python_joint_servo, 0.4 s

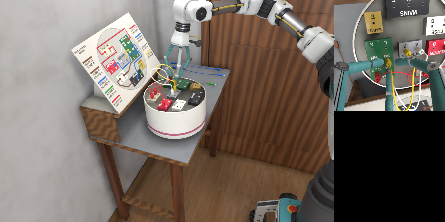R joints 127 47 -102 99 107 -83 1, 684 -207 950, 13 16 -98, 63 75 21, 26, tips 0 -20 200, 17 10 200, -17 10 199. Torso joints 198. Base. Camera 351 764 1553, 29 -73 -61, -94 -32 -7
arm.servo_j([2.216, 0.817, -1.772, 1.721, 1.876, -1.441, 0.017])
arm.gripper.move(0.026)
arm.move_thumb(0.000, -0.020, 0.200)
arm.move_index(0.017, 0.010, 0.200)
arm.move_middle(-0.017, 0.010, 0.199)
torso.move(0.198)
base.move(0.000, 0.000, 0.000)

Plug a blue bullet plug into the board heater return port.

arm.servo_j([2.237, 0.821, -1.759, 1.727, 1.892, -1.467, 0.024])
arm.move_index(0.016, 0.010, 0.200)
